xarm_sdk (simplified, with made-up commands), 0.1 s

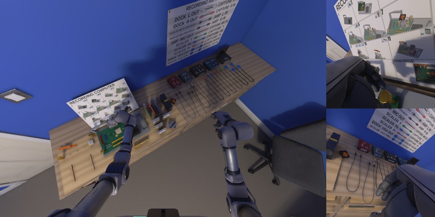R 432 -331 247, 0 0 -100, 100 2 0, 32, tips 15 23 124, 23 70 125, 5 70 126, -13 70 122, -33 70 109. L 492 359 82, 0 -1 -100, -20 -98 1, 30, tips 15 -25 124, 22 -69 125, 5 -70 125, -11 -40 66, -27 -38 60. Base. Head 0 66. Camera 220 0 926, 41 0 -91, 0 -100 0
right.set_servo_cartesian([432.4, -330.8, 247.0, 179.8, 0.2, 91.0])
right.set_gripper_position(279)
right.move_thumb(14.6, 23.4, 124.3)
right.move_index(22.5, 69.8, 125.2)
right.move_middle(5.0, 70.1, 125.6)
right.move_ring(-12.9, 70.3, 121.7)
right.move_little(-33.0, 70.4, 109.3)
left.set_servo_cartesian([491.9, 358.6, 82.1, 179.4, -0.4, -11.4])
left.set_gripper_position(266)
left.move_thumb(15.1, -24.6, 124.1)
left.move_index(22.4, -68.9, 125.3)
left.move_middle(5.0, -70.3, 125.1)
left.move_ring(-11.3, -39.9, 66.2)
left.move_little(-27.0, -37.6, 59.9)
base.move(0.0, 0.0, 0.0)
head.move(0.1, 65.8)

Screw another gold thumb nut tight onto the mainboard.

right.set_servo_cartesian([432.4, -330.7, 247.0, 179.8, 0.1, 91.0])
right.set_gripper_position(282)
right.move_thumb(14.6, 23.5, 124.3)
right.move_index(22.6, 69.7, 125.2)
right.move_middle(5.0, 70.5, 125.2)
right.move_ring(-13.3, 70.3, 121.7)
right.move_little(-33.2, 70.2, 109.3)
left.set_servo_cartesian([492.8, 358.8, 75.1, 179.9, 0.1, 13.6])
left.set_gripper_position(283)
left.move_thumb(15.2, -23.4, 123.9)
left.move_index(22.4, -70.2, 125.1)
left.move_middle(5.0, -70.4, 125.3)
left.move_ring(-11.3, -40.2, 66.6)
left.move_little(-27.0, -37.6, 60.2)
base.move(-0.1, 0.2, 0.0)
